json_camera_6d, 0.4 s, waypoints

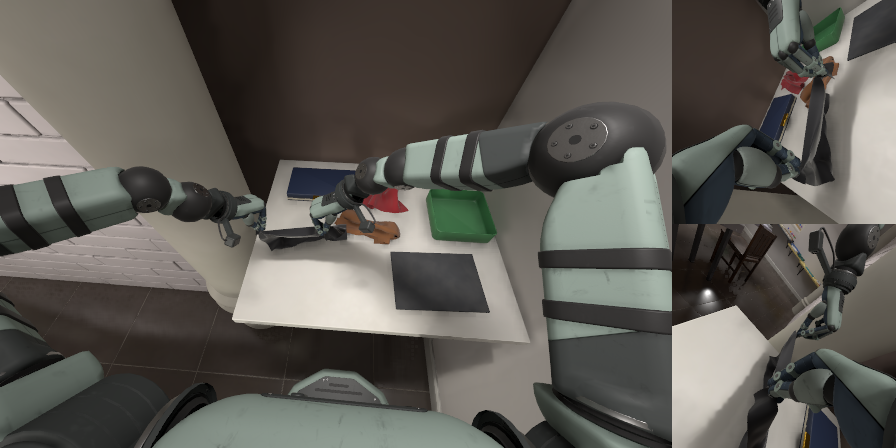R -27 12 626, 0 58 81, -99 -10 7, 0, tips 16 39 105, 22 46 107, 5 38 104, -9 36 47. L -189 5 632, 0 58 81, -58 66 -47, 0, tips 13 -36 105, 21 -41 105, 5 -39 105, -8 -36 47. Base. Head 5 54. Camera 670, 0 -58 -81
{"right": {"position": [-0.027, 0.012, 0.626], "rotation": [-0.124, 0.805, -0.580, -0.992, -0.104, 0.069], "gripper": 0.000, "thumb": [0.016, 0.039, 0.105], "index": [0.022, 0.046, 0.107], "middle": [0.005, 0.038, 0.104], "ring": [-0.009, 0.036, 0.047]}, "left": {"position": [-0.189, 0.005, 0.632], "rotation": [0.815, 0.471, -0.337, -0.579, 0.664, -0.473], "gripper": 0.000, "thumb": [0.013, -0.036, 0.105], "index": [0.021, -0.041, 0.105], "middle": [0.005, -0.039, 0.105], "ring": [-0.008, -0.036, 0.047]}, "base": [0.000, 0.000, 0.000], "head": [0.080, 0.949]}

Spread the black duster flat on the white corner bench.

{"right": {"position": [-0.029, 0.051, 0.631], "rotation": [-0.126, 0.804, -0.581, -0.992, -0.105, 0.070], "gripper": 0.000, "thumb": [0.018, 0.073, 0.086], "index": [0.015, 0.027, 0.098], "middle": [0.003, 0.025, 0.095], "ring": [-0.008, 0.036, 0.047]}, "left": {"position": [-0.192, 0.044, 0.636], "rotation": [0.821, 0.465, -0.332, -0.571, 0.668, -0.476], "gripper": 0.000, "thumb": [0.017, -0.068, 0.086], "index": [0.015, -0.026, 0.097], "middle": [0.003, -0.025, 0.095], "ring": [-0.008, -0.035, 0.048]}, "base": [0.000, 0.000, 0.000], "head": [0.073, 0.949]}
